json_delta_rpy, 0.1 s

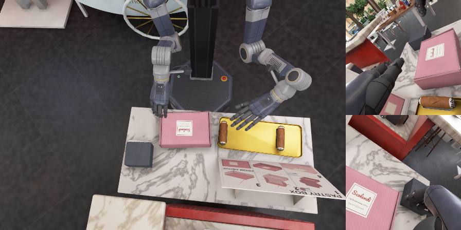R 477 -123 211, -7 1 -100, 99 -10 -7, 96, tips 15 -12 123, 21 106 124, 4 106 126, -13 107 122, -27 102 104. L 498 233 191, 12 -16 -98, -57 80 -20, 30, tips 56 -104 74, 27 -144 97, 5 -153 102, -18 -145 98, -40 -123 85. Base. Camera 866 39 1195, -32 -12 -94, -10 99 -10

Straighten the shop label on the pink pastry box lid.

{"done": true}
